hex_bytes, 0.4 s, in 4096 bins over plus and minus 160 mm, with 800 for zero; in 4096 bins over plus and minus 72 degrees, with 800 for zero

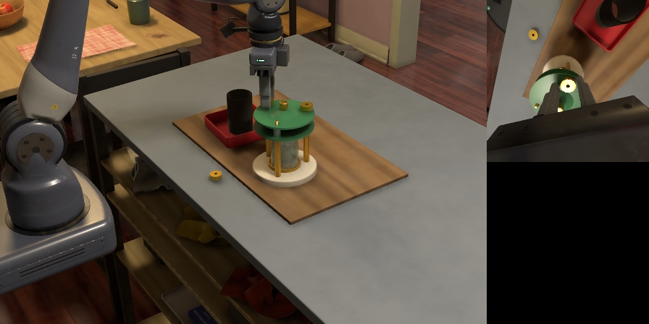R 21 677 1358, 0 100 -1, 20 1 98, 32. Base. Camera 842, -2 52 85, 100 4 0

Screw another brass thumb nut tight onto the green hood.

7FD7FE807801801807FF8800800800
